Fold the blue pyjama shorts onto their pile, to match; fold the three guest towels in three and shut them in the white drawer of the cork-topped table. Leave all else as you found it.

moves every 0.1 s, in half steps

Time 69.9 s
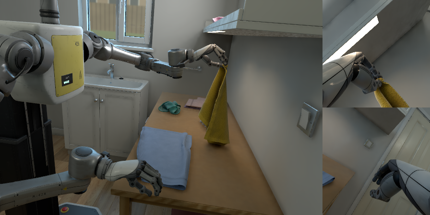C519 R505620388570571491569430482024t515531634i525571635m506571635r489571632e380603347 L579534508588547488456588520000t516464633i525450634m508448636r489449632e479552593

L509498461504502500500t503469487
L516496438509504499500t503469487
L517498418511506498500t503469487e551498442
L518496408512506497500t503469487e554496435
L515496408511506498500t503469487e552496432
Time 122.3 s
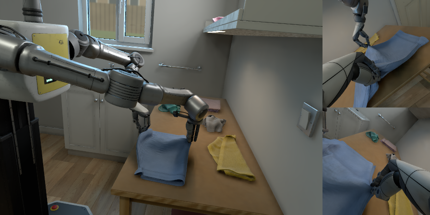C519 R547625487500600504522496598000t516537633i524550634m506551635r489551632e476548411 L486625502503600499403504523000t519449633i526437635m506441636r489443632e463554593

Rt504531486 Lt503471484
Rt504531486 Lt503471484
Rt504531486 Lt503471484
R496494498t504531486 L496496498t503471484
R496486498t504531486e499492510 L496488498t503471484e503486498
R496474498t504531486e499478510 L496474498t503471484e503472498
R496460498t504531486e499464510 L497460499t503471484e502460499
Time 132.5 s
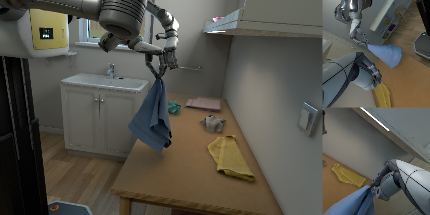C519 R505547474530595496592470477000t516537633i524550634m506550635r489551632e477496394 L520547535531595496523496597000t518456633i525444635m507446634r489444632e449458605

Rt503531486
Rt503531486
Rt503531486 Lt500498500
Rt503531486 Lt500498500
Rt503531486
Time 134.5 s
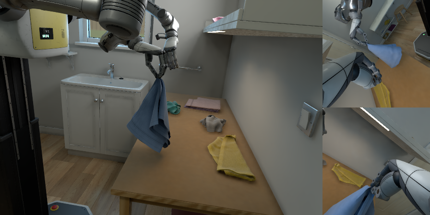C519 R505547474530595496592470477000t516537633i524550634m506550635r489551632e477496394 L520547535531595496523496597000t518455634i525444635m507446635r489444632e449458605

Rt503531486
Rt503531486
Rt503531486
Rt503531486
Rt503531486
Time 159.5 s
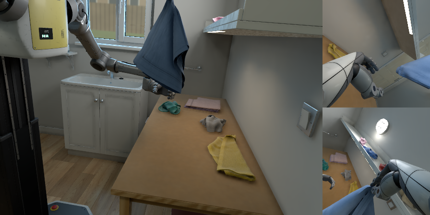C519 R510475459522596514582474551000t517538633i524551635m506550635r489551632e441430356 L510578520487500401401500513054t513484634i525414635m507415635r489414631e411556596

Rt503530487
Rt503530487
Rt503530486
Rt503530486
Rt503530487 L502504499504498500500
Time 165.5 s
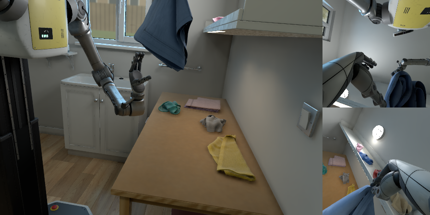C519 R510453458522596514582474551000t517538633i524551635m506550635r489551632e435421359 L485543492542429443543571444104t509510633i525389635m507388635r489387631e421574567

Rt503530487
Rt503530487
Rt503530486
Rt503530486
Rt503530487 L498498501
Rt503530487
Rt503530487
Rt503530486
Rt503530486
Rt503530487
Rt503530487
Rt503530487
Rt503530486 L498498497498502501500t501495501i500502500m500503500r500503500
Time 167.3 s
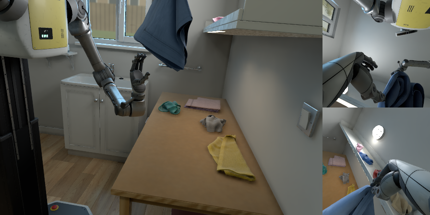C519 R510453458522596514582474551000t517538633i524551635m506550635r489551632e435421360 L486542488539427443537569437079t511495634i524400636m507401635r489400631e424574563

Rt503530486 L500490474489516502500t500498500i500502500m500505500r500505500
R496496500t503530487 L502488473489516502500t500498500i500503500
Rt503530487 L502488473492514503500i500503500m500503500
Rt503530487 L500488474492514503500
Rt503530486 L501490476492516503500t500501500i500498500
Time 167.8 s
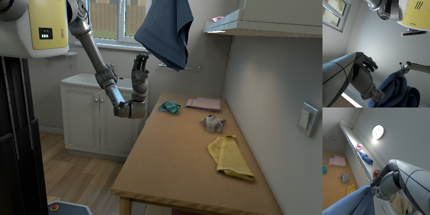C519 R510453458522596514582474551000t517538633i524551635m506550635r489551632e435421360 L486539481533423445526563427071t511493634i524405636m507406635r489405631e429575557

Rt503530486 L501490476490516504500t500496500i500501500m500502500
Rt503530487 L502488473492516503500t500501500i500499500m499500500
Rt503530487 L502488473492516503500t500500499i500498500m500500499
Rt503530487 L503490475492514503500t500493500i500503500m500502500
Rt503530486 L501490476489514502500t501485500i500507500m500504500
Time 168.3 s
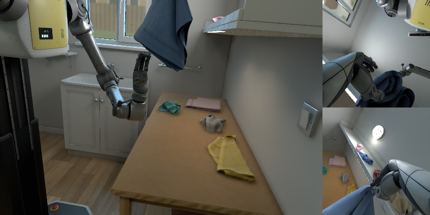C519 R510453458522596514582474551000t517538633i524551635m506550635r489551632e435421360 L487537475527420447514558420069t512490634i524404636m506407635r489405631e433575550

Rt503530486 L501490476491514501500t500501500i500500499m500499500
Rt503530487 L500492481494512501500i500498500
Rt503530487 L500494488497508502500t499508500i501500500m500498500r500502500
Rt503530487 L498496497t499504500i500501500m500499500r500501500
Rt503530486
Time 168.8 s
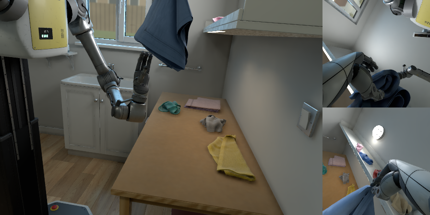C519 R510453458522596514582474551000t517538633i524551635m506550635r489551632e435421360 L488535471524417449506554416068t512491634i525407636m506407635r489406631e435576545

Rt503530486 Lr500499500
Rt503530487
Rt503530487
Rt503530487
Rt503530486
Rt503530486
Rt503530487
Rt503530487 L497494499
Rt503530487 L499488498
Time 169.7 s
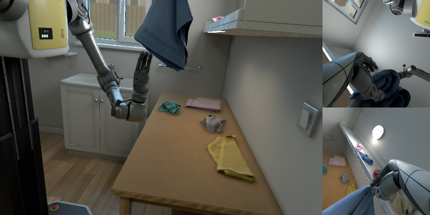C519 R510453458522596514582474551000t517538633i524551635m506550635r489551632e435421360 L488535471524417449506554416070t512492634i524407635m506406635r489406631e435576545

Rt503530486 L498480497
Rt503530486 L499474494e513494501
Rt503530487 L499472494
Rt503530487 L500470496
Rt503530487 L500472496
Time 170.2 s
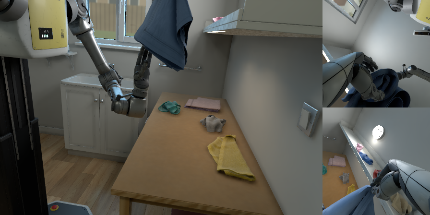C519 R510453458522596514582474551000t517538633i524551635m506550635r489551632e435421360 L489528469524418449506554416070t512492634i524407635m506406635r489406631e437575546

Rt503530486 L499472494
Rt503530486 L499472494
Rt503530487 L499470494
Rt503530487 L500470496
Rt503530487 L500472496
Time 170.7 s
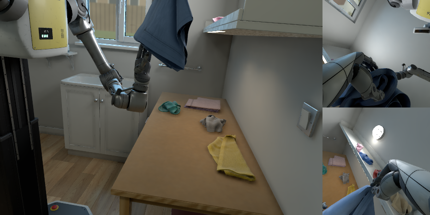C519 R510453458522596514582474551000t517538633i524551635m506550635r489551632e435421360 L489521467524417449506554416070t512492634i524407635m506406635r489406631e438574545

Rt503530486 L500476496
Rt503530486 L498482497
Rt503530487 L497490499
Rt503530487
Rt503530487
Rt503530486
Rt503530486
Rt503530487
Rt503530487
Rt503530487 L498494501
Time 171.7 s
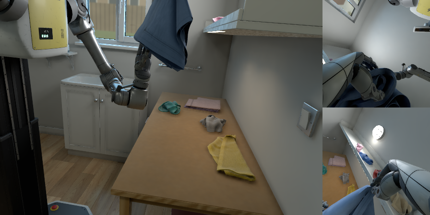C519 R510453458522596514582474551000t517538633i524551635m506550635r489551632e435421360 L489519467524417449506554416070t512492634i524407635m506406635r489406631e439574545

Rt503530486 L500490500
Rt503530486 L503484501
Rt503530487 L503482501
Rt503530487 L503480501499500498500
Rt503530487 L501480502e517490501
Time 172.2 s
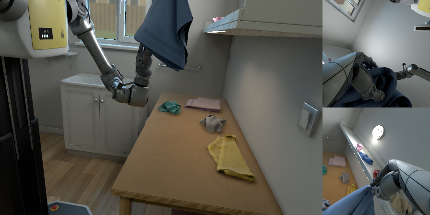C519 R510453458522596514582474551000t517538633i524551635m506550635r489551632e435421360 L490515467523417449506554416070t512492634i524407635m506406635r489406631e440573545

Rt503530486 L503480501e515490502
Rt503530486 L503482501
Rt503530487 L501486502
Rt503530487 L501488502
Rt503530487
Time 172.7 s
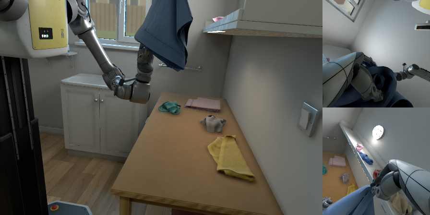C519 R510453458522596514582474551000t517538633i524551635m506550635r489551632e435420360 L492512467523417449506554416070t512492634i524407635m506406635r489406631e442572545

Rt503530486
Rt503530486
Rt503530487
Rt503530487
Rt503530487
Rt503530486
Rt503530486 Lt500497500i500504500m500504500r500504500
Rt503530487 Lt501496500i500505500m500505500r500505500
Rt503530487 Lt501496500i500505500m500505500r500505500
Rt503530487 Lt501496500i500505500m500505500r500505500
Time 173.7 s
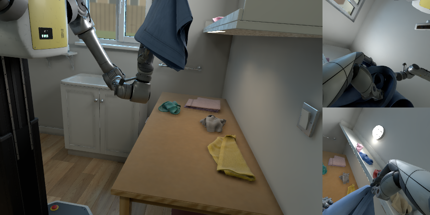C519 R510453458522596514582474551000t517538633i524551635m506550635r489551632e435420360 L492511467523417449506554416061t512489634i524411635m506411635r489410631e442572545

Rt503530486 Lt501496500i500505500m500505500r500505500
Rt503530486 Lt501496500i500505500m500505500r500505500
Rt503530487 Lt501496500i500505500m500505500r500505500
Rt503530487 Lt501496500i500505500m500505500r500505500
Rt503530487 Lt501496500i500505500m500505500r500505500
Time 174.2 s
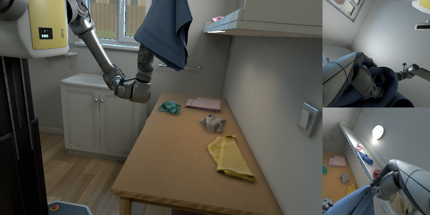C519 R510453458522596514582474551000t517538633i524551635m506550635r489551632e435420360 L492511467523417449506554416047t513483634i524419636m506419635r489418631e442572545

Rt503530486 Lt501496500i500505500m500505500r500505500
Rt503530486 Lt501496500i500505500m500505500r500505500
Rt503530487 Lt501496500i500505500m500505500r500505500
Rt503530487 Lt501496500i500505500m500505500r500505500
Rt503530487 Lt501496500i500505500m500505500r500505500
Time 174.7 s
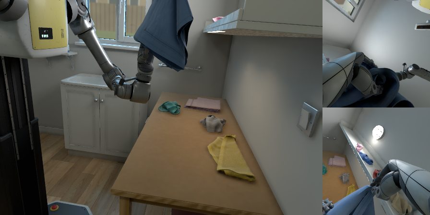C519 R510453458522596514582474551000t517538633i524551635m506550635r489551632e435420360 L492511467523417449506554416033t514477634i524427636m506427635r489427631e442572545

Rt503530486 Lt501496500i500506500m500505500r500505500
Rt503530486 Lt501496500i500506500m500505500r500505500
Rt503530487 Lt501496500i500506500m500505500r500505500
Rt503530487 Lt501495500i500506500m500505500r500506500
Rt503530487 Lt501495500i500506500m500505500r500506500
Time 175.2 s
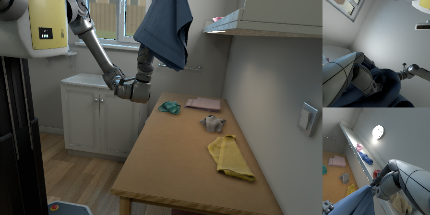C519 R510453458522596514582474551000t517538633i524551635m506550635r489551632e435420360 L492511467523417449506554416019t515471634i525436636m506435635r489435632e442572545

Rt503530486 Lt501495500i500506500m500505500r500506500
Rt503530486 Lt501495500i500507499m500505500r500506500
Rt503530487 Lt501495500i500507499m500505500r500506500
Rt503530487 Lt501495500i500506499m500505500r500506499
Rt503530487 Lt501495500i500506499m500505500r500506499
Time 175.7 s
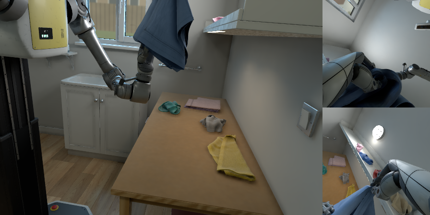C519 R510453458522596514582474551000t517538633i524551635m506550635r489551632e435420360 L492511467523417449506554416005t516465635i525444636m506442636r489444632e442572545

Rt503530486 Lt501494500m500506500
Rt503530486 Lt501495499i499503499m500502499
Rt503530487 Lt502480494i497511496m500506496
Rt503530487 Lt504467487i495517492m499510494
Rt503530487 Lt505461483i494521490m499513494
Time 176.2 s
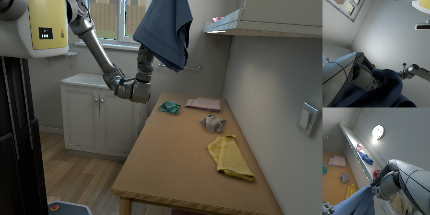C519 R510453458522596514582474551000t517538633i524551635m506550635r489551632e435420360 L492511467523417449506554416002t516464635i525447635m506445636r489447631e442572545

Rt503530486 Lt505462483
Rt503530486 Lt505462483
Rt503530487 Lt505462483
Rt503530487 Lt505462483
Rt503530487 Lt505462483
Rt503530486 Lt505462483
Rt503530486 Lt505462483
Rt503530487 Lt505462483
Rt503530487 Lt505462483
Rt503530487 Lt505462483
Rt503530486 Lt505462483
Rt503530486 Lt505462483
Rt503530487 Lt505462483
Rt503530487 Lt505462483
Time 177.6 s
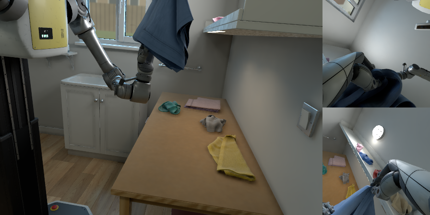C519 R510453458522596514582474551000t517538633i524551635m506550635r489551632e435420360 L492511467523417449506554416002t516464635i525446636m507445637r489447631e442572545

Rt503530487 Lt505462483
Rt503530486 Lt505462483
Rt503530486 Lt505462483
Rt503530487 Lt505462483
Rt503530487 Lt505462483
Rt503530487 Lt505462483
Rt503530486 Lt505462483
Rt503530486 Lt505462483
Rt503530487 Lt505462483
Rt503530487 Lt505462483
Rt503530487 Lt505462483
Rt503530486 L497500502t505462483
R497502502500502500500t503530486 L498502508502502503500t505462483
R497508502500504500500t503530487 L501506516505504508500t505462483
R497516502500506500500t503530487 L502512525507506512500t505462483
R495520503500508500500t503530487 L503516531511506514500t505462483
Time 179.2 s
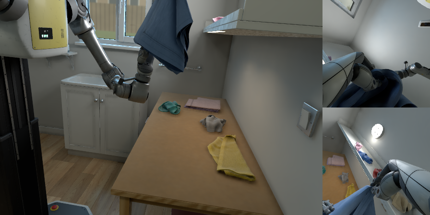C519 R510456458523596514583474549000t517538633i524551635m506550635r489551632e435421360 L492513470527421445501557418002t516464635i525446635m507445637r489447631e440572549

R495522503500508500500t503530486 L503516536512506516500t505462483
R495522503500508500500t503530486e505502504 L506516536511506517500t505462483
R496522500502508499500t503530487e505502504 L507516533511506517500t505462483
R496522500501508497500t503530487 L506514532511506517500t505462483
R496524500500508500500t503530487 L506514532511506517500t505461483
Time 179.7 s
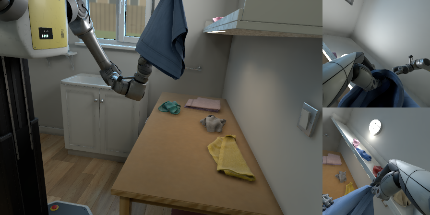C519 R510462458524596512586473543000t517538633i524551635m506550635r489551632e436422360 L495518478534431436487564424002t516464635i525447635m507445637r489447632e434570563

R496524500500508500500t503530486 L506514532510506515500t505461483
R496524500500508500500t503530486 L506514532510506515500t505461483m498513493
R496524500500508500500t503530487 L506512532511506517500t505461483e485478552
R496524500500508500500t503530487 L506512532511506517500t505461483
R496526500500508500500t503530487 L507512531511506517500t505461482
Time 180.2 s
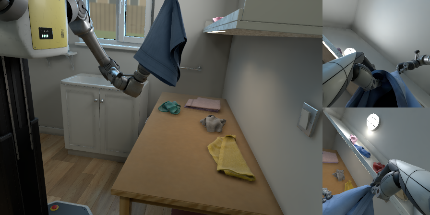C519 R510469459525596511589473536000t517538633i524551635m506550635r489551632e439423361 L498522486539443428474568432001t516464635i525447635m504446637r489447632e429566576

R494528501499508498500t503530486 L507512531511506517500t505461482
R497526502501508497500t503530486 L507512531511506517500t505461482
R496526500502510499500t503530487 L507512531511506517500t505461482
R496526500500510500500t503530487e514506510 L506510529511506517500t505461482
R494526501500508500500t503530486e514506510 L506510529511506517500t505461482
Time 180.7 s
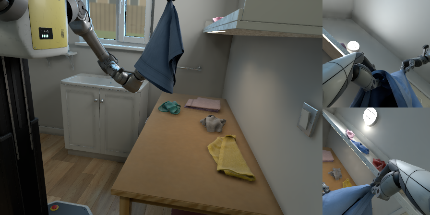C519 R510477459527596509592472529000t517538633i524551635m506550635r489551632e443426362 L500526493542456421460569440001t516464635i525447635m504446637r489447632e424559588

R494526501500508500500t503530486e515508509 L506510529511506517500t505461482
R494528501500508500500t503530486e518512510 L508510528511506517500t505461482
R496528500500508500500t503530487e519512512 L508510528511506517500t505461482
R495528503500508500500t503530487e519512512 L510510527513506518500t505461482
R494528501500508500500t503530486e519512512 L510508527513506518500t505461482
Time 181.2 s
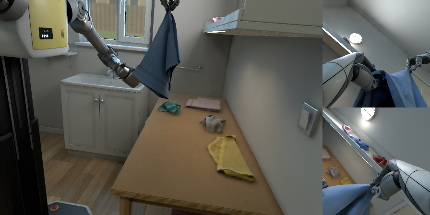C519 R509485460527596507593472522000t517538633i524551635m506550635r489551632e447428365 L504530500543471415446567449001t516464635i525447635m504446637r489447631e422549599

R494530501500508500500t503530486e519514512 L508508528511506517500t505461482
R494530501502508499500t503530486e520514513 L507506526511506517500t505461482
R494530501502508499500t503530486e520514516 L509508525511506517500t505461482
R494528501499508498500t503530487 L509506525512506516500t505461482
R495530503499508498500t503530487 L509508525512506516500t505461482
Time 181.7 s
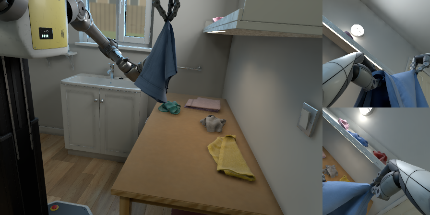C519 R509494461528596506595471515000t517538633i524551635m506550635r489551632e452431368 L506533507541485410434563459001t516464635i525447635m504446637r489447631e421537608

R495530503500510500500t503530486 L509506525511506517500t505461482
R495532503500510500500t503530486 L509506525512506519500t505461482
R495532503500508500500t503530486 L510506524513506518500t505461482
R493532504500508500500t503530486 L509506522512506516500t505461482
R493532504500508500500t503530487 L509506522512506516500t505461482
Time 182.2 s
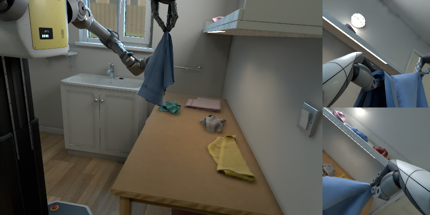C519 R508503463529596504595471508000t517538633i524551635m506550635r489551632e457436373 L509536513537499407423556469001t516464635i525447635m504446637r489447631e421523615

R493532504502508499500t503530487e521516522 L509504522511506517500t505461482e510440520
R496532505502508499500t503530487e519516523 L510504524512506519500t505461482
R496532505500508500500t503530487 L509504522513506518500t505461482
R494532506500508500500t503530487 L509506522512506516500t505461482
R494532506499508498500t503530487 L508504521512506516500t505461482
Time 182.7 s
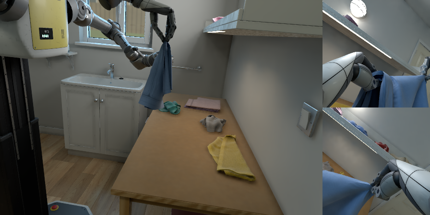C519 R508512465529596502596471501000t517538633i524551635m506551635r489551632e463440379 L512538519531513406414546478001t516464635i525447635m504446637r489447631e422509619

R494532506499508498500t503530487 L510504520512506516500t505461482
R494532509500508500500t503530487 L510502520512508516500t505461482
R493534507500510500500t503530487e521522529 L510504520511508517500t505461482
R495536508500508500500t503530487e520522532 L510504520512506519500t505461482
R495534508500508500500t503530487e519524531 L509504518513506518500t505461482
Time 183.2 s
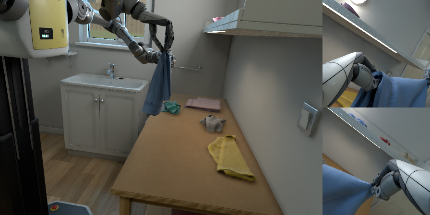C519 R508521468530595500595470494000t517538633i524551635m506551635r489551632e468446386 L515540524522526406407534487001t516464635i525447635m504446637r489447631e423499620

R495534508502508499500t503530487e518526529 L509502518512506516500t505461482
R494534509502508499500t503530487e517528532 L511504517512506516500t505461482
R495534510500508500500t503530487e517526532 L511502517512506516500t505461482
R495534510500508500500t503530487e517528534 L511504517512506516500t505461482
R495536510500508500500t503530487e516528533 L510502515512506516500t505461482
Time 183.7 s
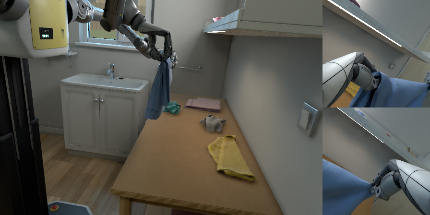C519 R507531471530595499594470487000t517538633i524551635m506551636r489551632e472452393 L518542529512537408402521496001t516464635i525447635m504446637r489447631e423492620

R495536510500508500500t503530487 L510502515512508516500t505461482
R495536510500508500500t503530487 L508502514512508516500t505461482
R496536512500508500500t503530487 L510506512512506516500t505461482
R496536512499510498500t503530487 L512502511512506516500t505461482
R496534509499508498500t503530487 L509502511511506517500t505461482
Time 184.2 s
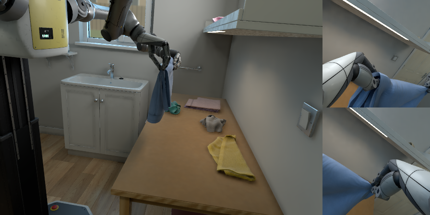C519 R507540475531595496593469479000t517538633i524551635m506551636r489551632e476460401 L521544533500547412400506503001t516464635i525447635m504446637r489447631e427487619

R495528508500506500500t503530487 L505502508508506514500t505461482
R494520506500504500500t503530487e506518520 L500500504508504509500t505461482
Rt503530487e501504513 Lt505461482
R494500499500502500500t503530487 L494498499t505461482
Rt503530487 Lt505461482
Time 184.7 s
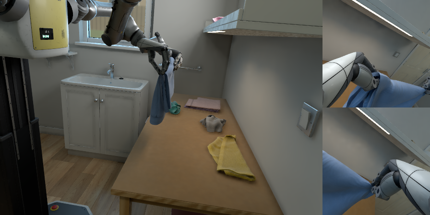C519 R507544477531595496592469476000t517538633i524551635m506551636r489551632e477464406 L522545535496550414400500505001t516464635i525447635m504446637r489447631e431480618

Rt503530487 Lt505461482
Rt503530487 Lt505461482
Rt503530487 Lt505461482
Rt503530487 Lt505461482
Rt503530487 Lt505461482
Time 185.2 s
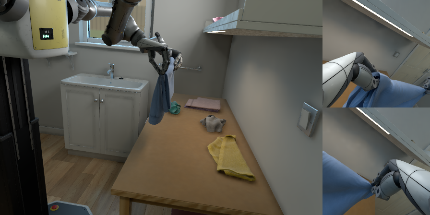C519 R507544476531595496592469476000t517538633i524551635m506551636r489551632e477464406 L522545535496550414400500505001t516464635i525447635m504446637r489447631e431480618

Rt503530487 Lt505461482
Rt503530487 Lt505461482
Rt503530487 Lt505461482
Rt503530487 Lt505461482
Rt503530487 Lt505461482
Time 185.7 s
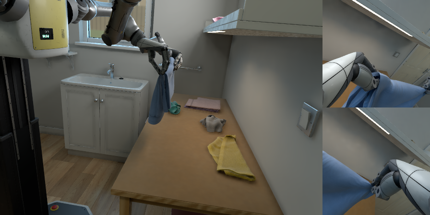C519 R507544476531595496592469476000t517538633i524551635m506551636r489551632e477464406 L522545535496550414400500505001t516464635i525447635m504446637r489447631e431480618

Rt503530487 Lt505461482
Rt503530487 Lt505461482
Rt503530487 Lt505461482
Rt503530487 Lt505461482
Rt503530487 Lt505461482
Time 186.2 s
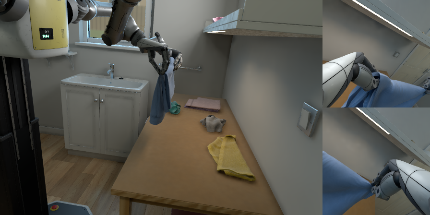C519 R507544477531595496592469476000t517538633i524551635m506551636r489551632e477464406 L522545535496550414400500505001t516464635i525447635m504446637r489447631e431480618

Rt503530487 Lt505461482
Rt503530487 Lt505461482
Rt503530487 Lt505461482
Rt503530487 Lt505461482
Rt503530487 Lt505461482
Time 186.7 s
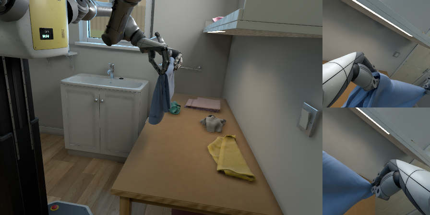C519 R507544476531595496592469476000t517538633i524551635m506551636r489551632e477464406 L522545535496550414400500505001t516464635i525447635m504446637r489447631e431480618

Rt503530487 Lt505461482
Rt503530487 Lt505461482
Rt503530487 Lt505461482
Rt503530487 L494496494t505461482
Rt503530487 L493496493t505461482
